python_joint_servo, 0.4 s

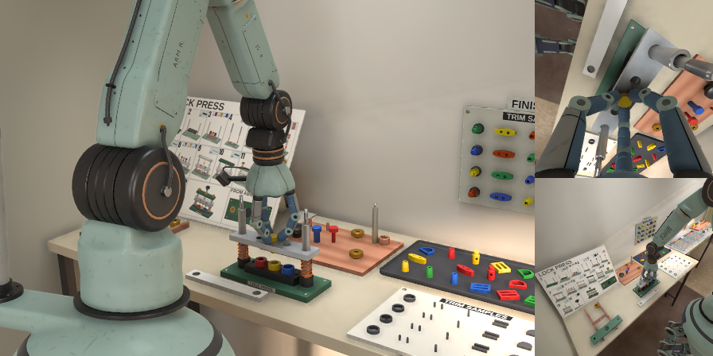R joints 11 16 130 4 25 4, 354 -74 103, 3 0 -100, 95 -31 3, 16, tips 0 -15 146, 15 8 146, -14 9 146. Torso joints 288. Base. Camera -826 -505 610, 89 33 -30, 34 -94 -3
arm.servo_j([0.200, 0.284, 2.261, 0.061, 0.443, 0.062])
arm.gripper.move(0.016)
arm.move_thumb(0.000, -0.015, 0.146)
arm.move_index(0.015, 0.008, 0.146)
arm.move_middle(-0.014, 0.009, 0.146)
torso.move(0.288)
base.move(0.000, 0.000, 0.000)

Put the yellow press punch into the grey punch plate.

arm.servo_j([0.200, 0.281, 2.262, 0.063, 0.446, 0.031])
arm.gripper.move(0.018)
arm.move_thumb(0.000, -0.017, 0.146)
arm.move_index(0.017, 0.009, 0.146)
arm.move_middle(-0.016, 0.010, 0.146)
